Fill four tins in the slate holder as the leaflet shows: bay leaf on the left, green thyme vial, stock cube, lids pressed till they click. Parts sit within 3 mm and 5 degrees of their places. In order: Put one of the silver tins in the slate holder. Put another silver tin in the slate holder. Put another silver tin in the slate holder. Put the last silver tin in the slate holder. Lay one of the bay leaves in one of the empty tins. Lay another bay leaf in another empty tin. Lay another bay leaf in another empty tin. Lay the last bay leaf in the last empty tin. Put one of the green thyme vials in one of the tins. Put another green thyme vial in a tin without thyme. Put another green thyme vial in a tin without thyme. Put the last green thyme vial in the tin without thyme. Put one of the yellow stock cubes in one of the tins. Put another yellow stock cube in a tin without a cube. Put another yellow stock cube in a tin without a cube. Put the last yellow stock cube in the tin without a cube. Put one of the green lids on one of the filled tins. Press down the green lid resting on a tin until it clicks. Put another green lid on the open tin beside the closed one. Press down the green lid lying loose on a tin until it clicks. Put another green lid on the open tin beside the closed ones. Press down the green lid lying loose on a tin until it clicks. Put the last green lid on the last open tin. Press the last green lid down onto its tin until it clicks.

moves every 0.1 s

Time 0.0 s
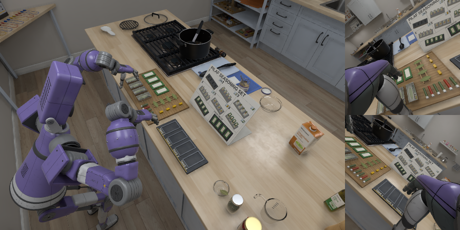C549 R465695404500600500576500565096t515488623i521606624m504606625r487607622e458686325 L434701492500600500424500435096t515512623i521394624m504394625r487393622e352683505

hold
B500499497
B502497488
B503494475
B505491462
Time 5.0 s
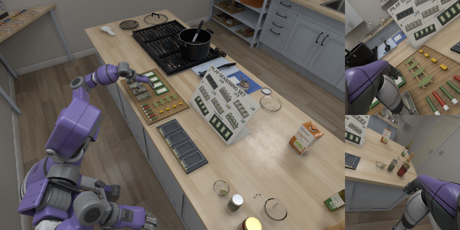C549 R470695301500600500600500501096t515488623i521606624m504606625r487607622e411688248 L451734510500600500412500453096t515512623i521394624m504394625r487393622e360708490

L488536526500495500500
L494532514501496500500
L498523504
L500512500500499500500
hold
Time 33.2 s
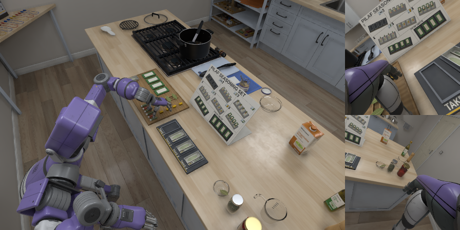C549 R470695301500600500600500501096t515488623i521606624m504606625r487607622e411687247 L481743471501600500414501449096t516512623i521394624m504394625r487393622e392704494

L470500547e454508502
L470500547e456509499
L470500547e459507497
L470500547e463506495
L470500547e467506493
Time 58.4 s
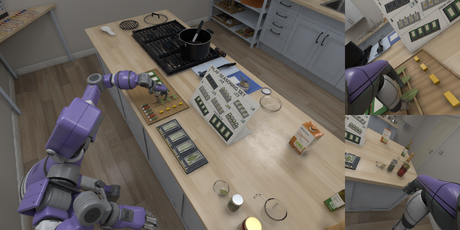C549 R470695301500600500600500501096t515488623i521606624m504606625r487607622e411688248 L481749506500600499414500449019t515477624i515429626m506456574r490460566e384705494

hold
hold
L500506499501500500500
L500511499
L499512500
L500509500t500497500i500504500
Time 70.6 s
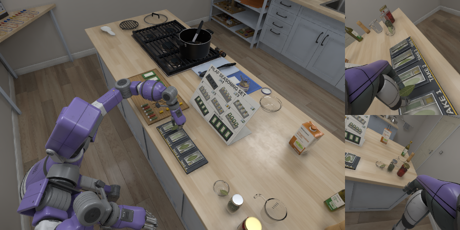C549 R470695301500600500600500501096t515488623i521606624m504606625r487607622e411687247 L504744442489598516436481574011t515471624i515435625m506456569r490459561e430704480

L505506474500513502500
L503508483500508501500
L501506492500504501500
hold
hold
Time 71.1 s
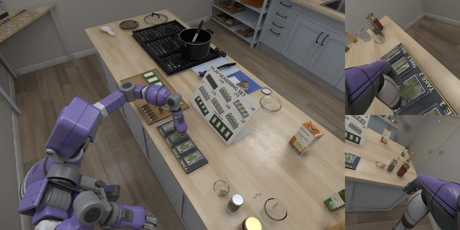C549 R470695301500600500600500501096t515488623i521606624m504606625r487607622e411687247 L506746433489598518450479584011t515471624i515435625m506456569r490458561e436705476

L500500500
L500501500500500499500
L499504501499502498500
L498507502498502498500
L498507501
L499505500500501499500t501496499i501503500
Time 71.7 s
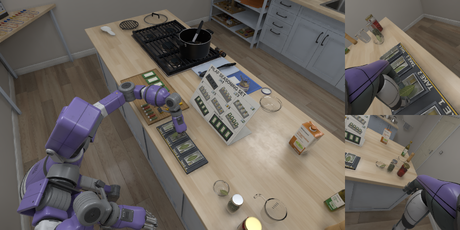C549 R470695301500600500600500501096t515488623i521606624m504606625r487607622e411687247 L505749433491598516451481585011t515471624i515435625m506456569r490458561e434706477

L500503500t500499500i500501500
L500503500500500500500t500501500i500500499
Lt500502500i500499499
Lt500502500i500498500
Lt500502500i500497500
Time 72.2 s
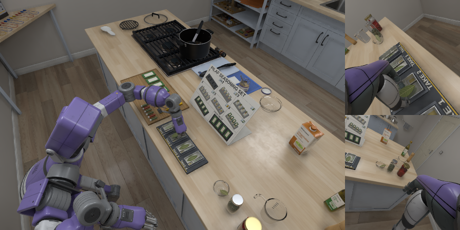C549 R470695301500600500600500501096t515488623i521606624m504606625r487607622e411687247 L505750433492598517452482586014t515473624i515434625m506456569r490458561e434707477

Lt500504500i500497500
Lt500503500
L500499501i500498500m500500502r500501502
L500491505500497500500t500501500r500501503
L500483511499494499500m500500502r500501504
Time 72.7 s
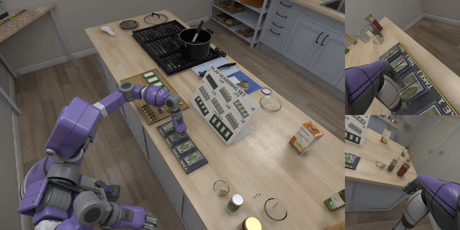C549 R470695301500600500600500501096t515488623i521606624m504606625r487607622e411687247 L505748434492598517450481585019t515477624i515430625m506456570r490459563e433706477

L500484521499489498500m500500502
L499490530499484498500m500500502r500500502
L499496534499482498500m500500502
L499498536500481498500m500500502e480495513
L499499536500482498500m500500502
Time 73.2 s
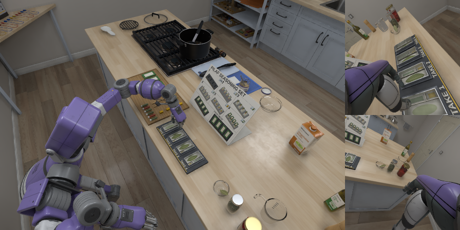C549 R470695301500600500600500501096t515488623i521606624m504606625r487607622e411687247 L505744448491599513429485568019t515477624i515429625m506457573r490460566e425705483

L499499536499482497500
L499501535499482498500
L499500536500482498500
L499500535500482498500
L499500534499482497500
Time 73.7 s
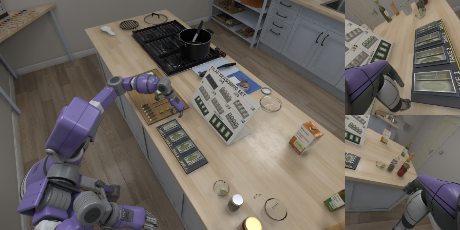C549 R470695301500600500600500501096t515488623i521606624m504606625r487607622e411687247 L504743467491599509409489541019t515477624i515429625m506457574r490460566e415705488

L499500534499482497500
L499500536500481498500
L499500536500481498500
L499500535499482498500
L499500535499482498500
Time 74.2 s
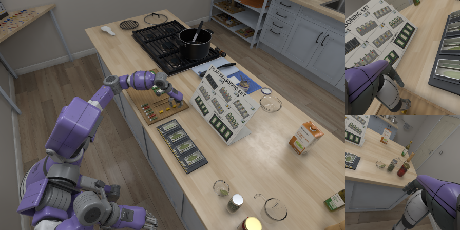C549 R470695301500600500600500501096t515488623i521606624m504606625r487607622e411687247 L503744486493600504401493508019t515477624i515429625m506457574r490460566e409705490

L499500535500482497500
L499500536500482497500
L499500535500482498500
L499500534500482498500e498497501
L499501534500482498500e499497500
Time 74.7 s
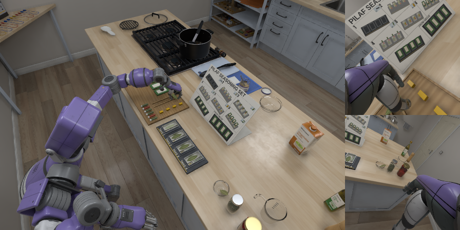C549 R470695301500600500600500501096t515488623i521606624m504606625r487607622e411687247 L503744504497600501403497475019t515477624i515429625m506457574r490460566e407705491

L499503535500482497500e500500500
L499507532500483498500e503500500
L499511523500486498500
L500513513500491499500
L499511506
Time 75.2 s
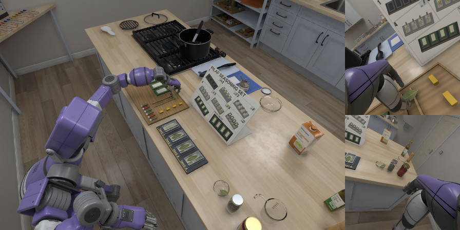C549 R470695301500600500600500501096t515488623i521606624m504606625r487607622e411687247 L502747518500600500413500451019t515477624i515429625m506457574r490460566e408705491

L500503501500499500500
hold
hold
L500500500
hold
L500504500
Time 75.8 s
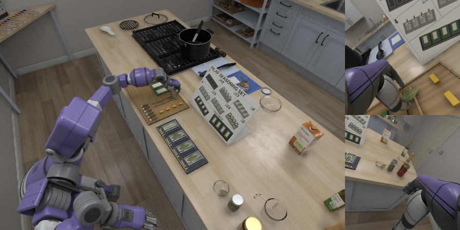C549 R470695301500600500600500501096t515488623i521606624m504606625r487607622e411687247 L502749519500600500414500449019t515477624i515429625m506457574r490460566e408705491

L500509500
L500512501
L500511501500501499500
L500509500t500495500i500503500
L500505500
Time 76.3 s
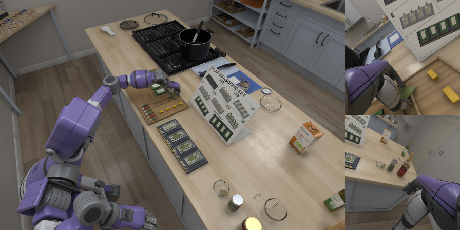C549 R470695301500600500600500501096t515488623i521606624m504606625r487607622e411687247 L502754519500600500413500450016t515475625i516431625m506457574r490460566e407706491

Lt500495500i500503500
Lt500496500i499504500
hold
Li500504500
Lt500496499i501503499
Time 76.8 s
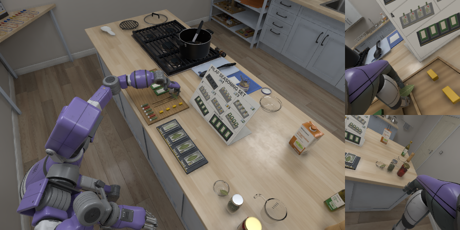C549 R470695301500600500600500501096t515488623i521606624m504606625r487607622e411687247 L502754519500600500413500450012t515472625i515434626m506457574r490460566e407706491

L500496499501501500500t500495499m500500497r500500498
L500486498501504501500t500494498i500504499r500500497
L500479494500508501500m500500497r500500497
L499478487500513502500t500495499i500505499m500500497r500500497
L498483480501517503500r500499498
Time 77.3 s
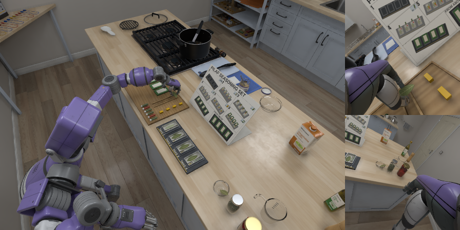C549 R470695301500600500600500501096t515488623i521606624m504606625r487607622e411687247 L502746515498600501407499463010t515470624i515434625m506456569r490459562e407705491

L498488475501518503500
L497494473500518503500
L497497472500518502500
L496500471500518503500
L497500472500518503500
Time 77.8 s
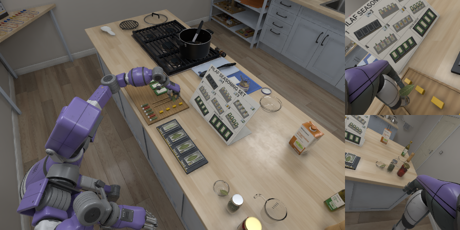C549 R470695301500600500600500501096t515488623i521606624m504606625r487607622e411687247 L500744502495600504400495492010t515470624i515434625m506456569r490459561e406705491

L498500471500518503500
L497500471501518503500
L497500472501517503500
L497500472500518503500
L497500471500518503500
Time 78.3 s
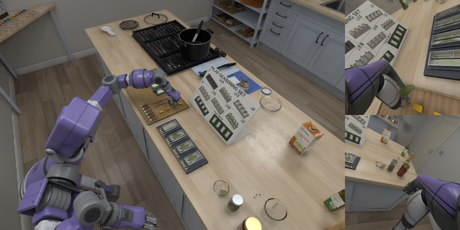C549 R470695301500600500600500501096t515488623i521606624m504606625r487607622e411687247 L499743486491599508405489528010t515470624i515434625m506456569r490459561e408705491

L497501472500518503500
L497501471500518503500e507497498
L496500471500518503500
L497499471501518502500
L497500471500517503500
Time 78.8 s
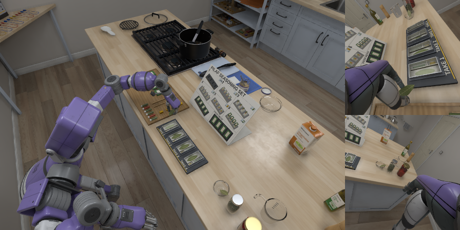C549 R470695301500600500600500501096t515488623i521606624m504606625r487607622e411687247 L497743472490599512418485555010t515470624i515434625m506456569r490459561e412704489

L497501472500518503500
L497500471500518503500
L497501472501518503500
L496502471501518503500
L497504474500515502500
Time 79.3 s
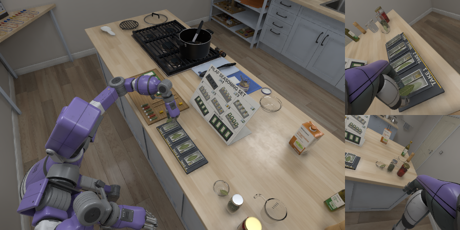C549 R470695301500600500600500501096t515488623i521606624m504606625r487607622e411687247 L495744455490598517443480580010t515470624i515434625m506456569r490459561e419705486

L498507481500511502500
L498507488500507501500
L499504495
L500501499
hold
hold
